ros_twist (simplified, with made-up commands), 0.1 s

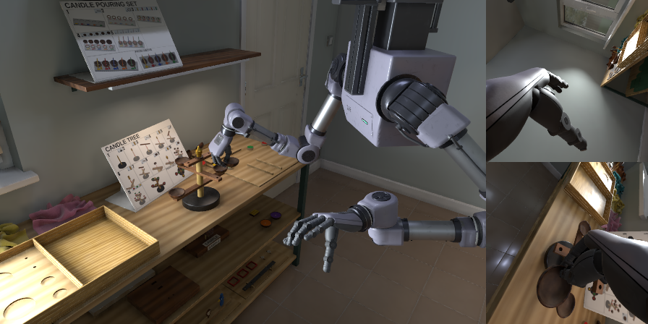R 469 -338 199, -18 -36 -91, 82 45 -34, 0, tips 15 40 124, 21 52 125, 5 50 125, -12 43 55, -28 40 51. L 314 365 309, 59 54 -61, -77 13 -62, 96, tips 15 12 123, 26 -105 124, 5 -106 125, -16 -106 122, -40 -102 103. Base. Camera 536 976 851, -10 -89 -44, -99 10 1

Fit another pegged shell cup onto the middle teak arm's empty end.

right_twist: {linear: {x: 0.156, y: 0.118, z: -0.002}, angular: {x: 0.06, y: 0.05, z: -0.13}}
right_gripper: {position: 0.000}
right_thumb: {thumb_x: 0.000, thumb_y: 0.000, thumb_z: 0.000}
right_index: {index_x: 0.000, index_y: 0.000, index_z: 0.000}
right_middle: {middle_x: 0.000, middle_y: 0.000, middle_z: 0.000}
right_ring: {ring_x: 0.000, ring_y: 0.000, ring_z: 0.000}
right_little: {little_x: 0.000, little_y: 0.000, little_z: 0.000}
left_twist: {linear: {x: 0.000, y: 0.000, z: 0.000}, angular: {x: 0.00, y: 0.00, z: 0.00}}
left_gripper: {position: 0.096}
left_thumb: {thumb_x: 0.000, thumb_y: 0.000, thumb_z: 0.000}
left_index: {index_x: 0.000, index_y: 0.000, index_z: 0.000}
left_middle: {middle_x: 0.000, middle_y: 0.000, middle_z: 0.000}
left_ring: {ring_x: 0.000, ring_y: 0.000, ring_z: 0.000}
left_little: {little_x: 0.000, little_y: 0.000, little_z: 0.000}
cmd_vel: {linear: {x: 0.000, y: 0.000}, angular: {z: 0.00}}
